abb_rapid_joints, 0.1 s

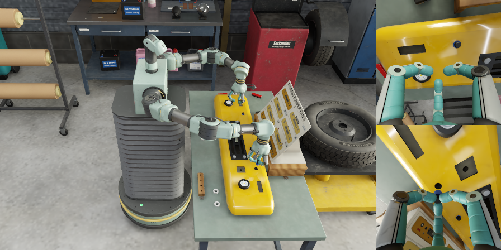R joints 102 44 -112 62 -106 99 45, 599 -405 118, 0 0 -100, -51 86 0, 9, tips 0 -13 132, 10 5 132, -12 6 132. L joints 88 25 -82 85 -133 119 -45, 553 116 128, 0 0 -100, 42 -91 0, 23, tips 0 19 132, 17 -10 133, -17 -10 132. Torso joints 322. Base. Camera 203 -1589 1382, 2 76 -65, 100 -1 2
T_ROB_R: MoveAbsJ [101.9,43.8,-112.1,61.9,-106.1,98.5,44.5], vmax, fine, tool0;
T_ROB_R: g_MoveTo 9.2;
T_ROB_R: Set_thumb [0.0,-13.0,131.8];
T_ROB_R: Set_index [9.9,5.5,132.2];
T_ROB_R: Set_middle [-11.9,6.4,131.8];
T_ROB_L: MoveAbsJ [88.2,24.7,-82.3,85.2,-132.9,119.4,-45.3], vmax, fine, tool0;
T_ROB_L: g_MoveTo 23.4;
T_ROB_L: Set_thumb [0.0,19.5,132.1];
T_ROB_L: Set_index [16.7,-9.9,132.6];
T_ROB_L: Set_middle [-17.5,-10.2,132.3];
Set_torso [322.2];
Set_base [0.0,0.0,0.0];

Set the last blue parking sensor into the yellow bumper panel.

T_ROB_R: MoveAbsJ [101.3,44.0,-111.8,62.2,-106.3,97.7,45.2], vmax, fine, tool0;
T_ROB_R: g_MoveTo 0.0;
T_ROB_R: Set_thumb [0.0,0.9,121.7];
T_ROB_R: Set_index [-10.0,-5.5,114.1];
T_ROB_R: Set_middle [8.4,-5.1,113.9];
T_ROB_L: MoveAbsJ [88.2,24.7,-82.3,85.1,-132.8,119.3,-45.4], vmax, fine, tool0;
T_ROB_L: g_MoveTo 23.6;
T_ROB_L: Set_thumb [0.0,19.4,132.1];
T_ROB_L: Set_index [16.9,-10.1,132.8];
T_ROB_L: Set_middle [-17.6,-10.3,132.2];
